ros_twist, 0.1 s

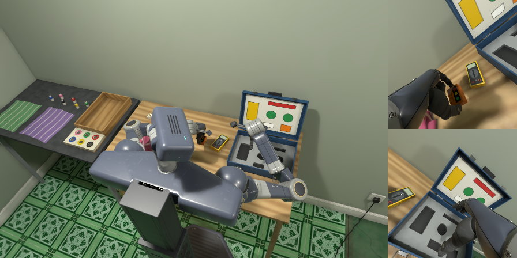R 496 -217 195, 0 0 -100, 100 0 0, 96, tips 15 -12 123, 21 106 124, 4 106 125, -13 107 122, -28 104 102. L 471 65 130, 0 0 -100, -100 0 0, 30, tips 15 -16 124, 15 -77 125, 6 -45 63, -10 -43 56, -22 -42 51. Base. Camera -382 -345 1250, 60 31 -74, 36 -93 -10

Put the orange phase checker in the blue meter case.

right_twist: {linear: {x: 0.000, y: 0.000, z: 0.000}, angular: {x: 0.00, y: 0.00, z: 0.00}}
right_gripper: {position: 0.096}
right_thumb: {thumb_x: 0.000, thumb_y: 0.000, thumb_z: 0.000}
right_index: {index_x: 0.000, index_y: 0.000, index_z: 0.000}
right_middle: {middle_x: 0.000, middle_y: 0.000, middle_z: 0.000}
right_ring: {ring_x: 0.000, ring_y: 0.000, ring_z: 0.000}
right_little: {little_x: 0.000, little_y: 0.000, little_z: 0.000}
left_twist: {linear: {x: 0.000, y: 0.000, z: 0.000}, angular: {x: 0.00, y: 0.00, z: 0.00}}
left_gripper: {position: 0.015}
left_thumb: {thumb_x: 0.000, thumb_y: 0.000, thumb_z: 0.000}
left_index: {index_x: 0.000, index_y: 0.000, index_z: 0.000}
left_middle: {middle_x: 0.000, middle_y: 0.000, middle_z: 0.000}
left_ring: {ring_x: 0.000, ring_y: 0.000, ring_z: 0.000}
left_little: {little_x: 0.000, little_y: 0.000, little_z: 0.000}
cmd_vel: {linear: {x: 0.109, y: -0.166}, angular: {z: -0.02}}
